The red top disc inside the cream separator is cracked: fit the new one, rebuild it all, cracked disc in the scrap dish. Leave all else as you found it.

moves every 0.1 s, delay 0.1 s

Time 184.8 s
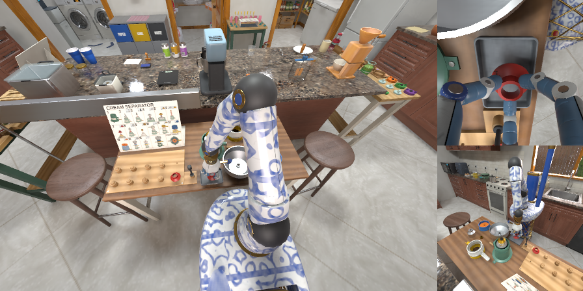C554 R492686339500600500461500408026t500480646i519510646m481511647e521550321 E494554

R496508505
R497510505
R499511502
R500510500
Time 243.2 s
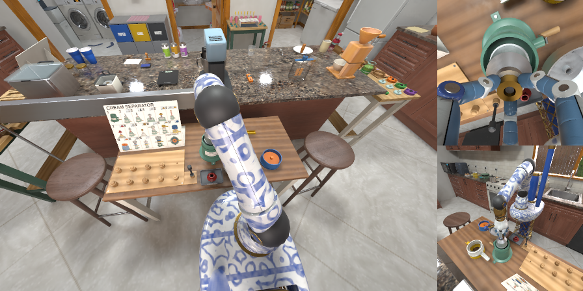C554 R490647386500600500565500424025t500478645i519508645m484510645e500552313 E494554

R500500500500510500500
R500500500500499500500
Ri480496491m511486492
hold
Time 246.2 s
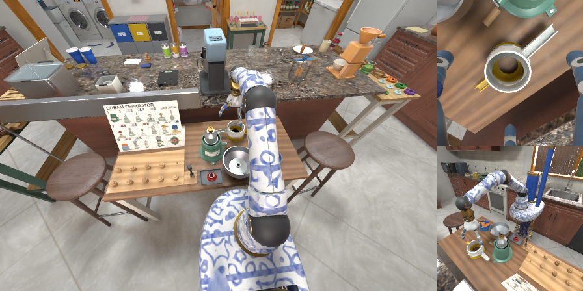C554 R526653418500600500444500583142t500418646i571541647m429541646e532571340 E494554

R515541512500457501500
R509541508500464501500
R505534505501475500500
R502524502501485500500
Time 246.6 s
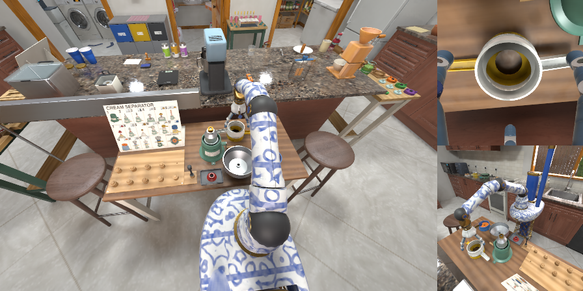C554 R530670422500600499409500542142t500418646i571541647m429541646e537583346 E494554

R500512500501493500500
hold
hold
R499511500t500503500i497498500m503498500
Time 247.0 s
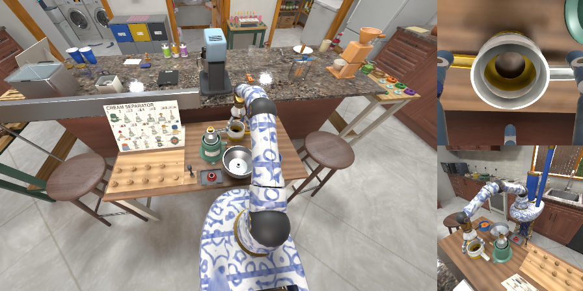C554 R531673422500600500407500536142t500418646i571541647m429541646e537584346 E494554

R499523501t500509500i493496500m508495500
R499525501t500512500i490494500m511494500
R500520500t500511500i490494500m510494500
R500513500t500508500i490494500m510494500
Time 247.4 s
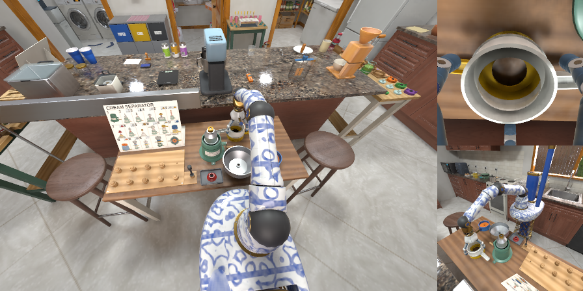C554 R530682423500600500407500537124t500430647i561535647m440535647e537589348 E494554

R500507500t500506500i490494500m509494500
R500503500t500505500i496498500m504497500
Rt500498501i497499501m503498501
Rt500504502i489493501m513493501
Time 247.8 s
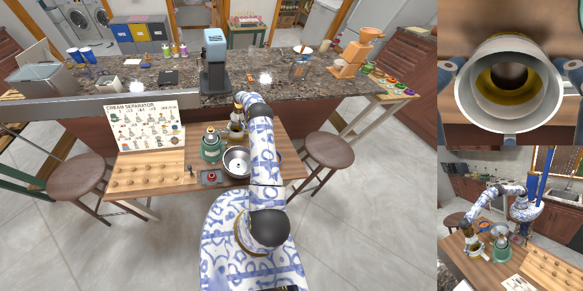C554 R530684423500600500407500537114t500432647i556532647m445532647e537590348 E494554

Rt500511502i479488500m522488500
Rt500515501i476487499m524487499
Rt500515501
R500500500
R500496500
R500490500m522487499
R500483500
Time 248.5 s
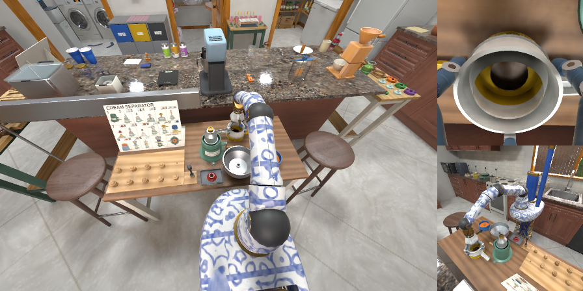C554 R530683423500600500407500537111t500434648i554531647m446531647e537589348 E494554

R500476500
R499466499
R497457498i478487499
R493451495
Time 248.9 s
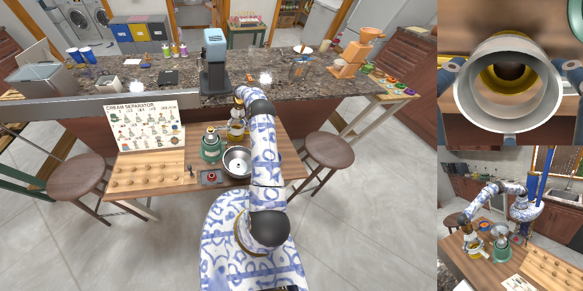C554 R530673423500600500407500537111t500433648i554531647m446530647e537584346 E494554

R489449491
R484450486
R479453482
R474458477
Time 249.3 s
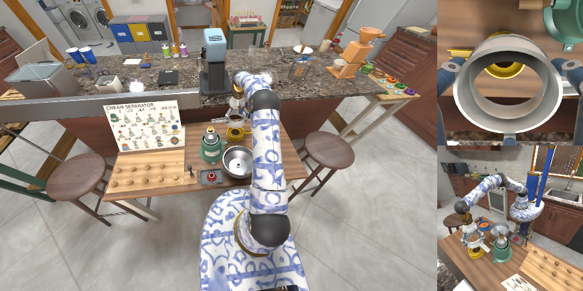C554 R524650418500600501407500537111t500433648i554531647m446530647e534568338 E494554

R470463474
R466469471
R463474469
R461480467
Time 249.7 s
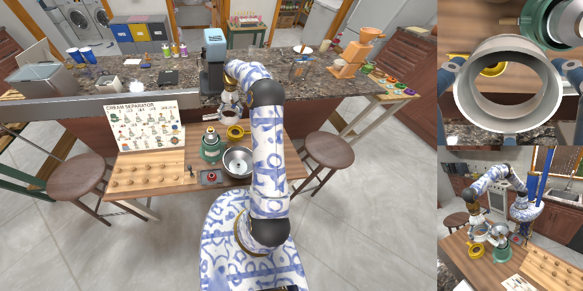C554 R511635406500600501407500537111t500433648i554531647m446530647e529555328 E494554

R461486466
R463494467
R466501471
R475507479i478486499m522486499
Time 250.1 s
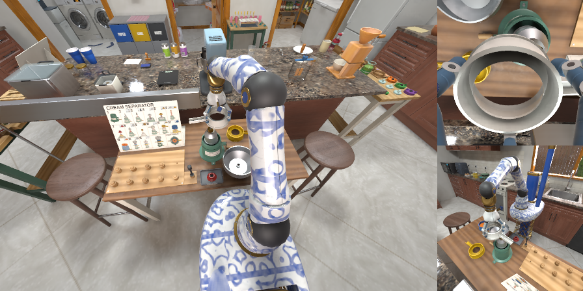C554 R495631392500600501407500537111t500433648i554531647m446530647e524548319 E494554

R485510487
R494507494
hold
hold
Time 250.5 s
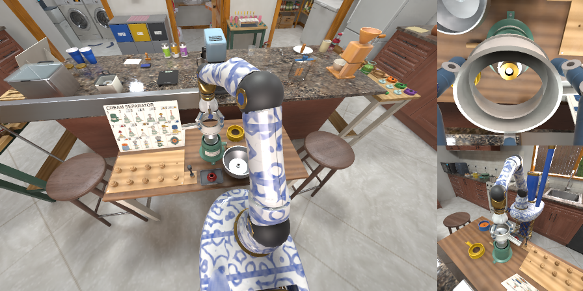C554 R489634387500600500407500537111t500433647i554530647m446530647e522548318 E494554

hold
R500506500
R499514499
R499520500
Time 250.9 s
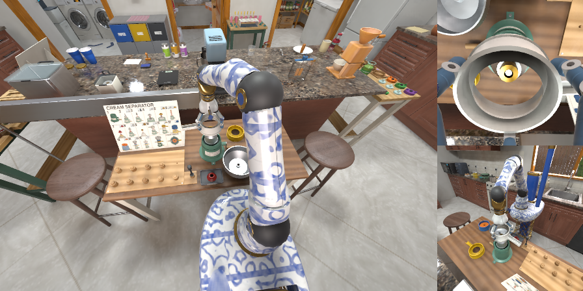C554 R489637387500600500407500537111t500433647i554530647m446530647e522548319 E494554

R500523500
R501525499
R500525499
R500525499
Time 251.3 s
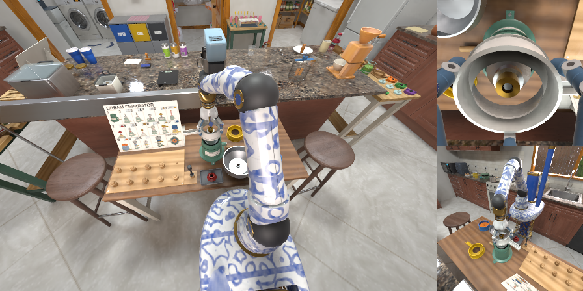C554 R489648387500600500407500537111t500433647i554530647m446530647e521551322 E494554

R500524500
R501521500
R501518500
R500513500
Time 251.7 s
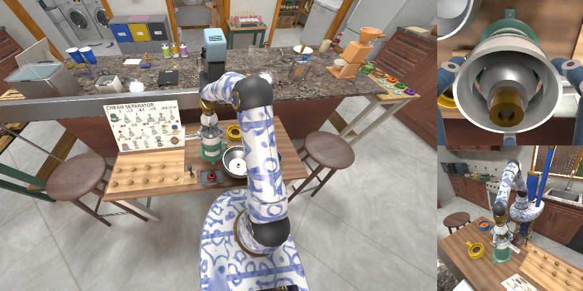C554 R489658387500600500407500537111t500433647i554530647m446530647e520554325 E494554

R500509499m521485499
R500506500
R501505500
R500503500
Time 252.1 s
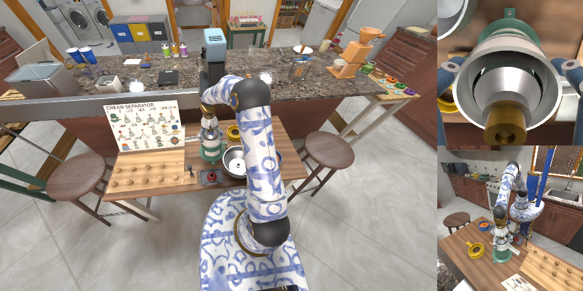C554 R489661387500600500407500537111t500433647i554530647m446529647e520555326 E494554

Ri479486499m522486499
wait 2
Rt500508501i490493501m511493501
R500499500t500501500i499500500m500500501
Rt500499500i501501500m499500500
R500497500t500498500i501501500m499501500
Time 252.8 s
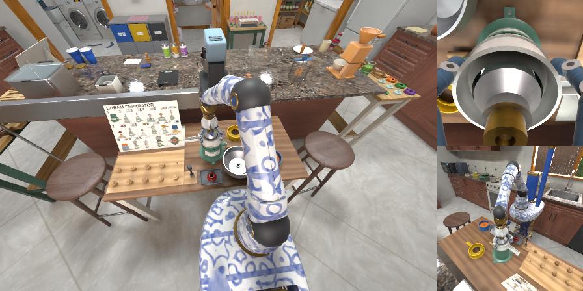C554 R489661387500600500407500537114t500431647i555531647m444530647e520555326 E494554

R500491500t500498500i502501500m499501500
R501482500t500498500i502501500m498501500
R501471500t500494500i508505500m492505500
R500463500t500489500i512508500m488508500
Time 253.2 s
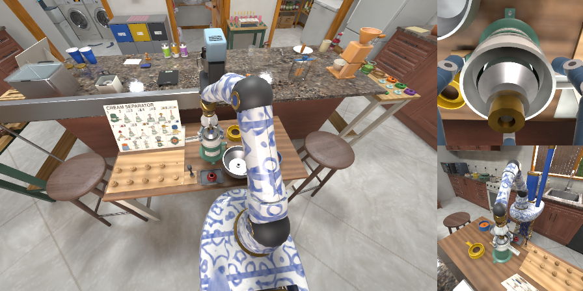C554 R489654387500600500407500537121t500428647i558533647m441532647e521553324 E494554

R499461501i513508500m488509500
R501465502
R509472507
R517479515m499501500
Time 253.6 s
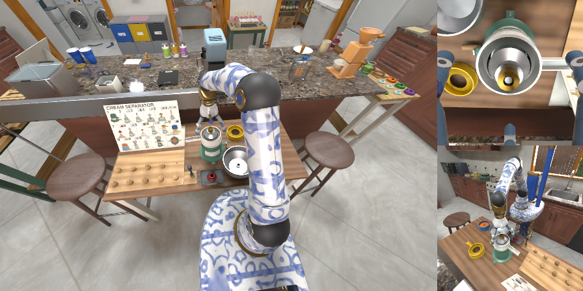C554 R491639389500600500407500537142t500418647i571541647m429541647e523549320 E494554

R528488524
R535496530
R539503532
R539510532
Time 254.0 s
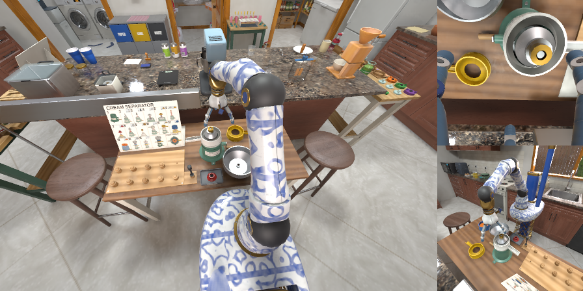C554 R504636400500600500407500537142t500418647i571541647m428541647e527554326 E494554

R538516532
R536521530
R533527528
R531532525
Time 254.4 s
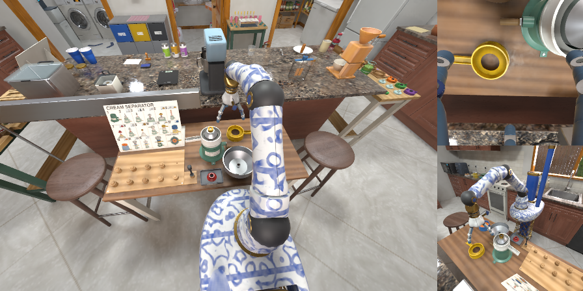C554 R520645413500600499407500537142t500418647i571541647m428541647e533565336 E494554

R526538522
R522542518
R515547513
R510549508
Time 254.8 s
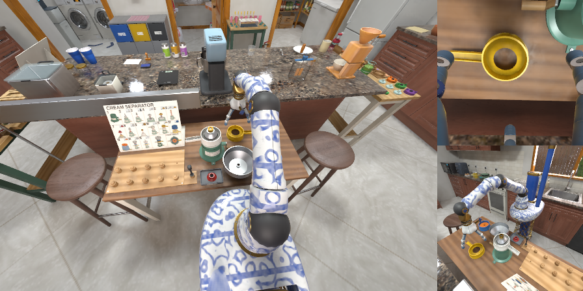C554 R529662421500600499407500537142t500418647i571541647m428541647e537579344 E494554

R504548503
R500544501
R499534500
R499524500
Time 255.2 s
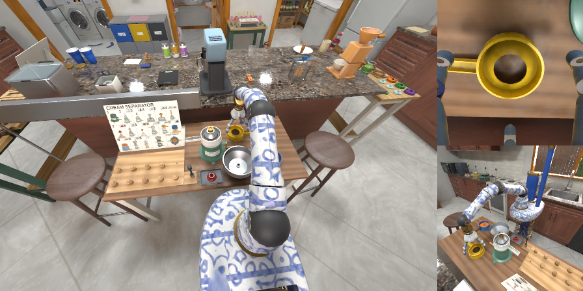C554 R531681422500600499407500537142t500418647i571541647m428541647e537588348 E494554

R500512499
hold
R500500500
hold
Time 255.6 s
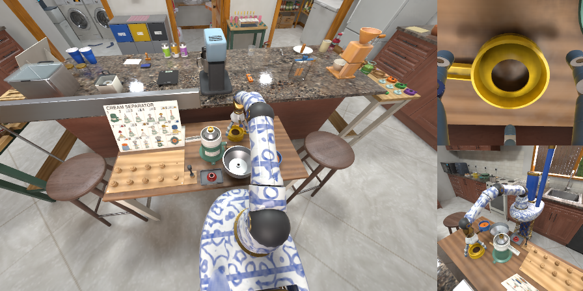C554 R531684422500600500407500537142t500418647i571541647m428541647e537590348 E494554

R499502500t500503500i497499500m503498500
R499511500t500508500i493496500m508496500
R499520500t500511500i490495500m510494500
R500522500t500510499i491495499m509495499
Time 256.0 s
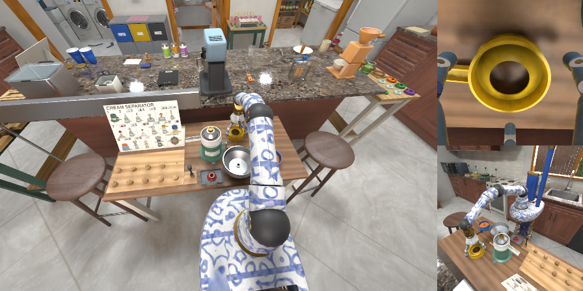C554 R530689423500600500407500537132t500426647i564537647m436537647e537593349 E494554

R500519499t500508499i491495499m509495499
R500513500t500506499i491495499m509495499
R500507500t500505500i496498500m504498500
R500503500t500500501m499500500
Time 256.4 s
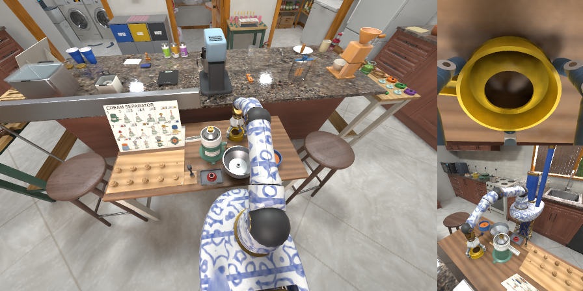C554 R530694423500600500407500537114t500433646i555532646m444532646e537597350 E494554

Rt500502502i491495501m509495501
Rt500509502i482489501m519489501
Rt500516501i475485499m526485499
Rt500516501i476487499m524486499
hold
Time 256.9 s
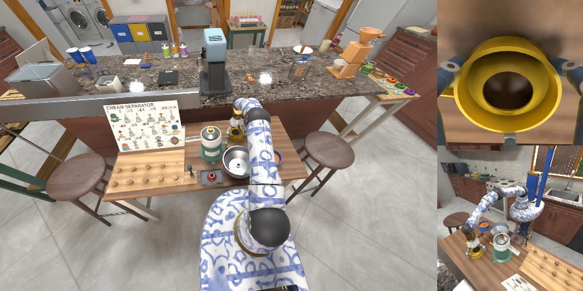C554 R530695423500600500407500537111t500433647i554530647m446531647e537597350 E494554

R500499500
R500495500
R500490500
R500484500
R500478500
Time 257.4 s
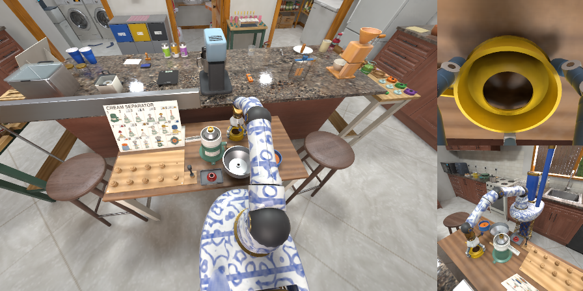C554 R530691422500600500407500537111t500433647i554530647m446531647e537594349 E494554

R500468500
R499460499
R497453498
R495450496
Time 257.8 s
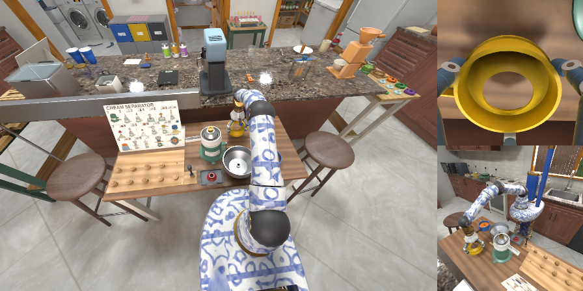C554 R530675422500600500407500537111t500433647i554530647m446531647e537584346 E494554

R491449493
R488450490
R484451486
R480455483
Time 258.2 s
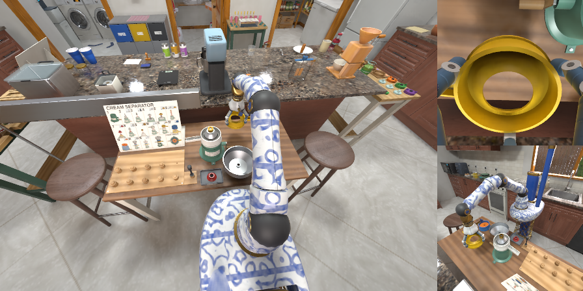C554 R525654418500600501407500537111t500433647i554530647m446531647e535571340 E494554

R475459479i477487499m523485499
R471464476
R467470472
R464476469
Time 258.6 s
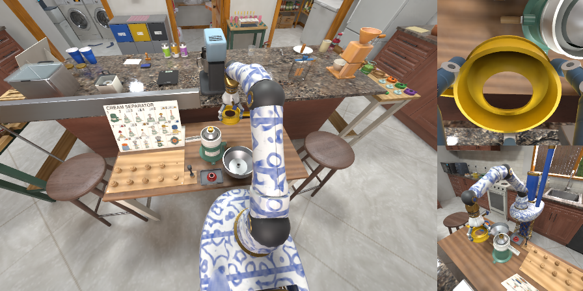C554 R513638408500600501407500537111t500433647i554530647m445530647e530558330 E494554

R462483468
R462489467
R464496469
R468501472
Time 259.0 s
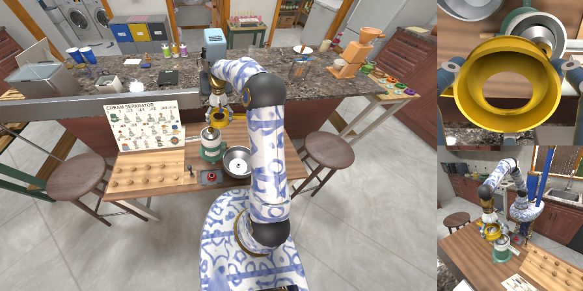C554 R497634394500600501407500537111t500433647i554530647m445530647e525550321 E494554

R475506479
R484508486
R493505494
R498501498
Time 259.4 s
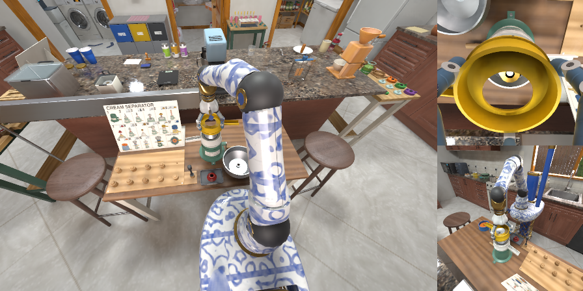C554 R489636387500600500407500537111t500433647i554530647m445530647e522548318 E494554

hold
hold
R500506500
R500514500i478486499
R500520500
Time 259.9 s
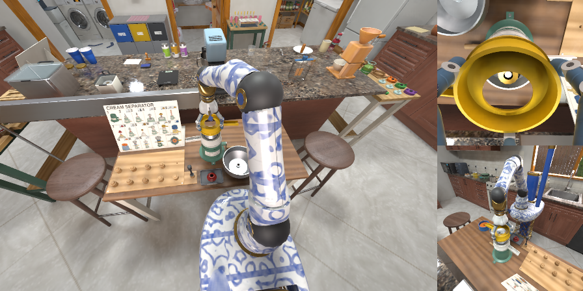C554 R489638387500600500407500537111t500433647i554530647m445530647e522549319 E494554

R501523499
R501521499
R500517500
R500513500
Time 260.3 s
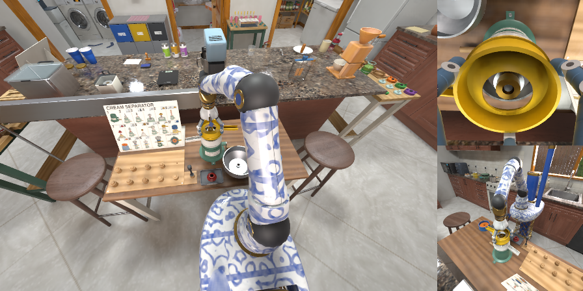C554 R489647387500600500407500537111t500433647i554530647m445530647e521551322 E494554

R500510500
R500507499
R500505499
hold
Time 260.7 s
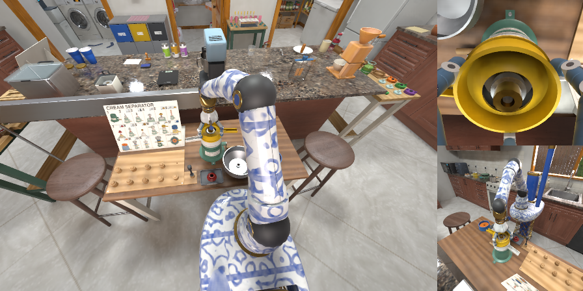C554 R489652387500600500407500537111t500433647i554530647m445530647e521552323 E494554

hold
Rt500512501i483490500m517488500
R500499500t500504501i494497501m506496501
Rt500499500i501500500m499500500
R500497500t500499500i501501500m499501500
R500490500t500499500i502501500m499501500
R500482500t500498500i502501500m498501500
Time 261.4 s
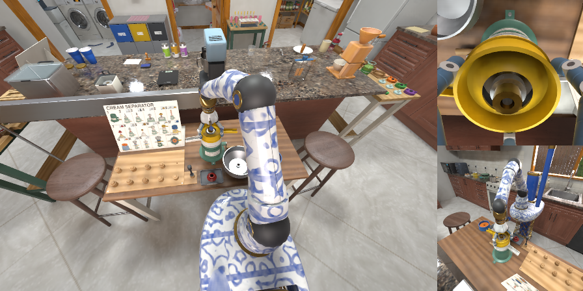C554 R489651387500600500407500537115t500431647i555531647m444531647e521551322 E494554

R501476500t500495500i506503500m495503500
R502474500t500491500i510506500m491506500
R510478498t500489500i514509500m487508500
R521484496m490507500
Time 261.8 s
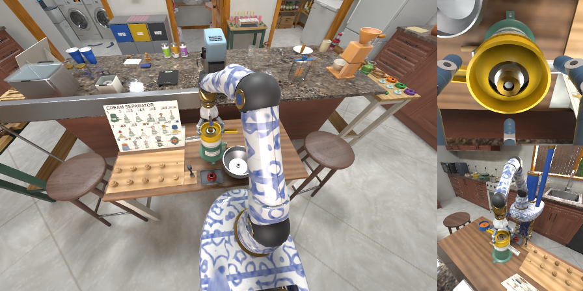C554 R490641387500600500407500537131t500424647i563535647m437536647e523548318 E494554

R535490493
R546494491
R552497489
R554500489
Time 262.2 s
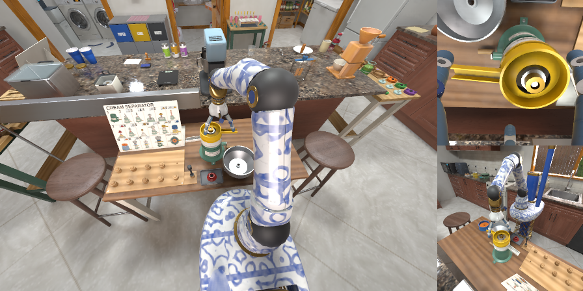C554 R506637384500600500407499537142t500418647i572541647m429541647e531542312 E494554

R555503489
R555506489
R554508489
R553510489
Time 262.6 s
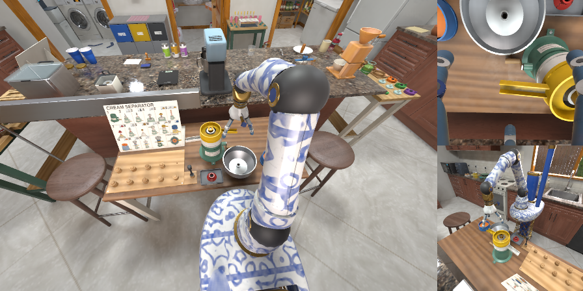C554 R530639379499600500407499537142t500418647i572541647m429541647e539540307 E494554

R552513489
R552516489
R551519489
R549522490
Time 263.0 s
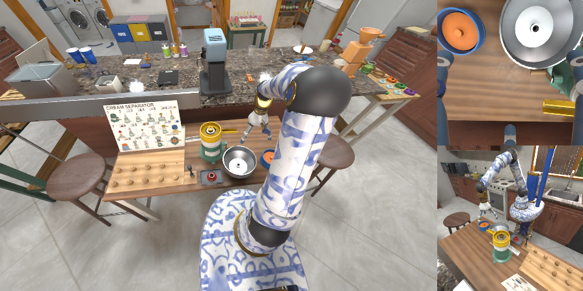C554 R552645374500600500407500537142t500418647i572541647m429541647e546540307 E494554

R547527490
R544531491
R539536491
R534541492
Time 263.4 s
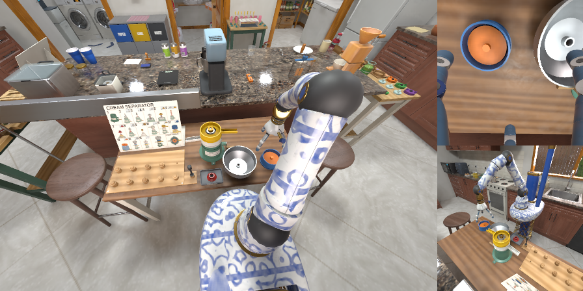C554 R572658370500600500407500537142t500418647i572541647m429541647e555545312 E494554

R526544494
R518544496
R509536498
R503526499
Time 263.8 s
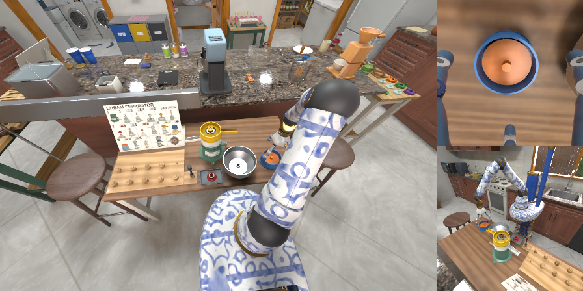C554 R582674368500600499407500537142t500418647i572541647m429541647e562552318 E494554

R500513500
R500504500
hold
hold
